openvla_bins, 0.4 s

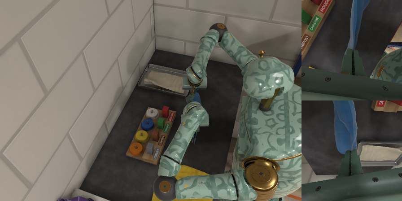R 212 -47 1362, 8 35 93, -100 0 8, 2. L 199 112 1228, 15 29 94, 99 -5 -14, 2. Base. Camera 1987, -5 -64 -77

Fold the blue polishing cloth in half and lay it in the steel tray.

97 99 152 126 97 93 0 134 95 153 126 108 85 0 128 128 128
